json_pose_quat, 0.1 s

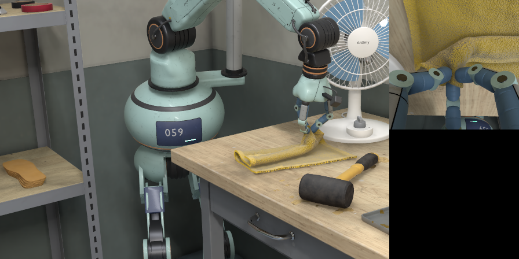R 464 292 864, -21 -4 -98, -15 -99 7, 5, tips 0 -11 143, 8 5 141, -9 4 142. Camera 1977 -165 1337, -95 11 -28, 12 99 -5
{"arm": {"position": [0.464, 0.292, 0.864], "rotation": [0.027, 0.991, -0.080, -0.105], "gripper": 0.005, "thumb": [0.000, -0.011, 0.143], "index": [0.008, 0.005, 0.141], "middle": [-0.009, 0.004, 0.142]}}

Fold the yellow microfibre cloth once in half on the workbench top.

{"arm": {"position": [0.481, 0.295, 0.848], "rotation": [0.029, 0.991, -0.044, -0.124], "gripper": 0.018, "thumb": [0.000, 0.010, 0.128], "index": [-0.018, -0.010, 0.119], "middle": [0.018, -0.010, 0.119]}}
